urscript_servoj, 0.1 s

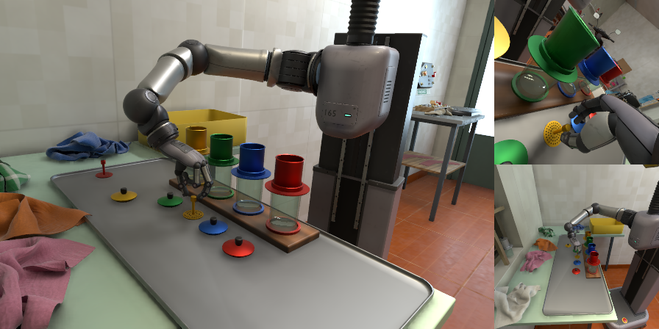R joints 101 57 60 90 -40 -68 -95, 449 -169 58, -2 6 -100, -32 95 7, 24, tips 12 21 105, 20 58 105, 5 58 105, -8 34 56. Torso joints 752. Base. Camera 910 288 327, -78 -55 -30, -59 81 6
servoj([1.7706, 0.9959, 1.0522, 1.5730, -0.6934, -1.1791, -1.6551])
rq_move(180)
set_thumb([0.012, 0.021, 0.105])
set_index([0.020, 0.058, 0.105])
set_middle([0.005, 0.058, 0.105])
set_ring([-0.008, 0.034, 0.056])
set_torso([0.752])
set_base([0.000, 0.000, 0.0000])

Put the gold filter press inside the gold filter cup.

servoj([1.7547, 0.9906, 1.0463, 1.5689, -0.6947, -1.1606, -1.6680])
set_ring([-0.008, 0.034, 0.055])
